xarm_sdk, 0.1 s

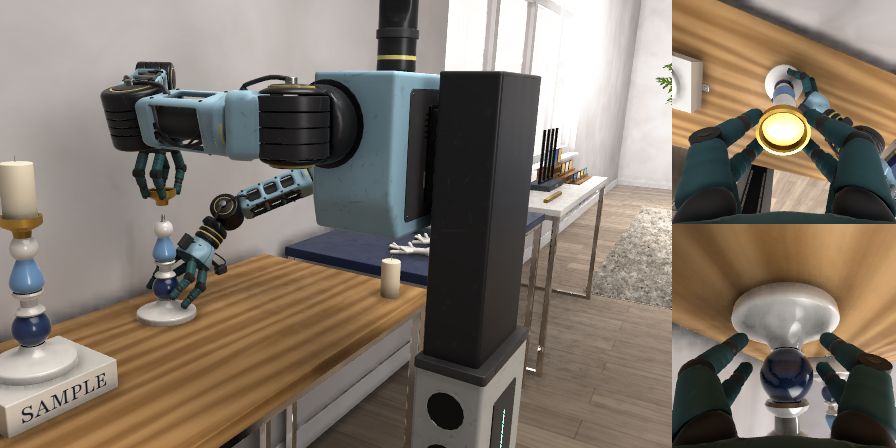R 561 37 50, 12 69 -71, -98 17 0, 74, tips 19 -45 131, 19 45 131, -19 45 131, -19 -45 131. L 560 45 276, -1 -1 -100, 33 -94 0, 41, tips 19 27 130, 19 -29 131, -19 -29 131, -19 27 131. Base. Camera -385 826 485, 54 -81 -23, -83 -56 3
right.set_servo_cartesian([560.7, 36.7, 49.7, 180.0, 44.8, -100.0])
right.set_gripper_position(562)
right.move_thumb(18.9, -44.7, 130.8)
right.move_index(18.6, 45.3, 130.9)
right.move_middle(-18.6, 45.3, 130.8)
right.move_ring(-18.6, -44.8, 131.3)
left.set_servo_cartesian([560.0, 45.1, 275.9, 180.0, 0.8, 19.5])
left.set_gripper_position(308)
left.move_thumb(19.1, 27.3, 130.4)
left.move_index(18.6, -29.4, 130.8)
left.move_middle(-18.6, -28.9, 131.0)
left.move_ring(-18.6, 27.4, 130.8)
base.move(0.0, 0.0, 0.0)

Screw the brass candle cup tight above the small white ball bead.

right.set_servo_cartesian([560.2, 36.4, 50.3, 180.0, 44.8, -100.0])
right.move_thumb(18.9, -45.4, 130.5)
right.move_index(18.6, 45.4, 131.2)
right.move_middle(-18.6, 45.8, 130.9)
right.move_ring(-18.6, -45.6, 131.2)
left.set_servo_cartesian([562.1, 46.0, 271.6, 180.0, 0.2, 19.7])
left.set_gripper_position(196)
left.move_thumb(18.5, 16.4, 127.4)
left.move_index(18.6, -10.6, 125.9)
left.move_middle(-18.6, -8.9, 125.4)
left.move_ring(-18.6, 9.1, 125.4)
base.move(-0.2, 0.1, 0.0)
